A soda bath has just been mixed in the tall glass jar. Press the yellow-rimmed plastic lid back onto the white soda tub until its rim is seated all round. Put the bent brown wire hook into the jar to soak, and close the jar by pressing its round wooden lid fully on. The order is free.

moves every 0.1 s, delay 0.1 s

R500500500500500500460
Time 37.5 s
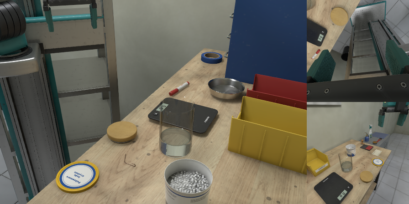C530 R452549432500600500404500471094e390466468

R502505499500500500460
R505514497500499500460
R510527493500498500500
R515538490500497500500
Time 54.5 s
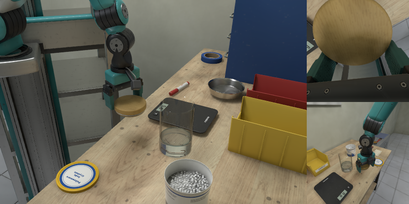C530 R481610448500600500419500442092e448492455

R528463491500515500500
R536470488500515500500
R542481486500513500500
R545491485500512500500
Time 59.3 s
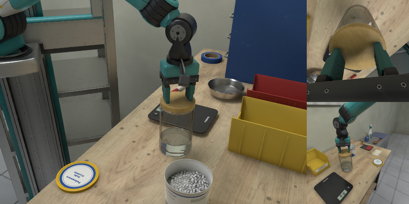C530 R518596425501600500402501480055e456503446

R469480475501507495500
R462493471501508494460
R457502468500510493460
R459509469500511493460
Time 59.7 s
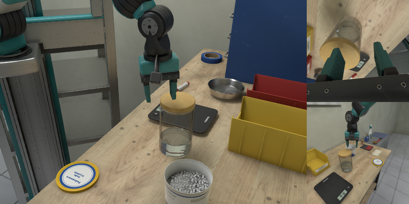C530 R503592413510600500401510492055e444493440

R462519472500512493500
R465529474500512493500
R470536477499511493500
R473541478499511493460
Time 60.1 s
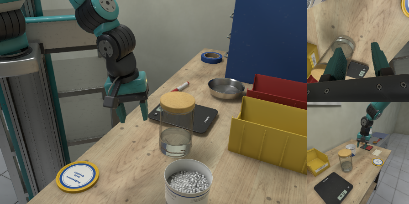C530 R487603402520598498403520510025e438493431

R475543480499511492475
R475544480498512492500
R474544481498512493500
R475542483498511493500
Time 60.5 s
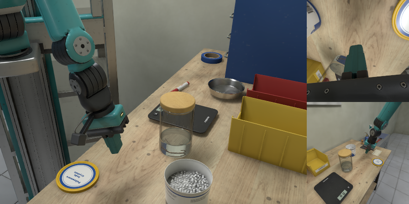C530 R478620394529595492408530524000e438500421

R480533487498508494500
R486522492499506496500
R493511496
hold
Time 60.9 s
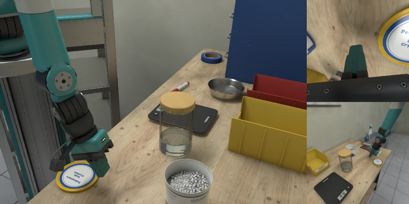C530 R470633389535593487414537533000e436511409

R500500500
hold
R500502500
R501510500
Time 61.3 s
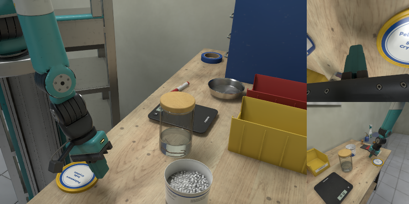C530 R470633389535593487413537533000e436511409

R500519500
R495520502
R489517504
R484510506
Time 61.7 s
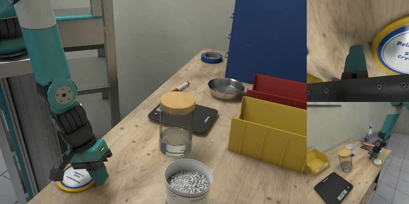C530 R468641390535593487413537533000e438518406

R482503507
R483500507
R484499506
R491490503500500499500
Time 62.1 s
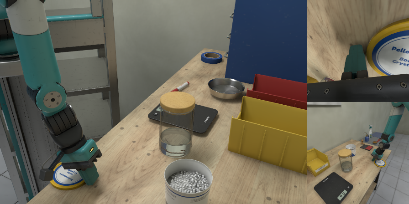C530 R461642392535593487413537533000e435518404

R494482501499499498500
R485485502498498492500
R471491505498497486530
R462495506497497483500
